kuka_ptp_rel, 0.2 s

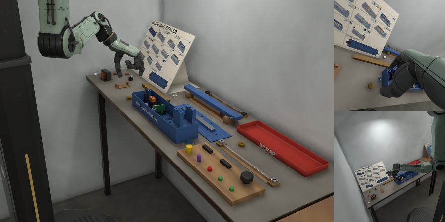R joints -46 -12 107 -38 -83 75, 412 163 133, 5 -2 -100, 88 -48 5, 45, tips 19 12 149, 19 100 150, 8 53 89, -14 48 80. Torso joints 836. Base. Camera -305 -1154 671, 51 74 -43, 83 -56 2

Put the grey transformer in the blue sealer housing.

PTP_REL {A1 -0.81, A2 -1.04, A3 0.31, A4 1.31, A5 5.07, A6 -5.43}
GRIP(45.4)
